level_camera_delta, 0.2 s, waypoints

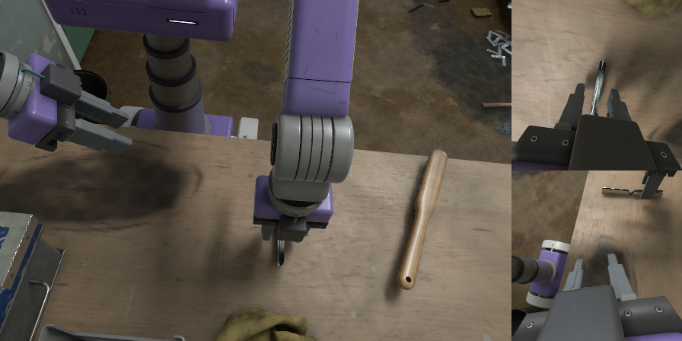R -164 405 293, 62 77 17, 27 0 -96, 34. L 72 512 198, 0 100 0, -100 0 5, 36. Camera 545, 5 86 51, 100 -6 0

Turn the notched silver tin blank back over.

R500500500500500500500 L500465504500501500500
